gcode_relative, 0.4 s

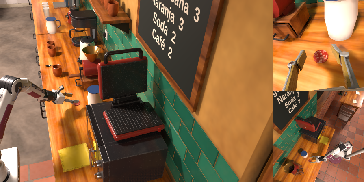R 550 517 67, 77 37 -52, 40 -92 -6, 74. Camera 375 -1159 1395, 30 74 -60, 94 -32 7

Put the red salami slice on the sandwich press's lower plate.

G91 G1 X4.7 Y4.0 Z-17.7 A-2.1 B-0.4 C1.7 S74.0
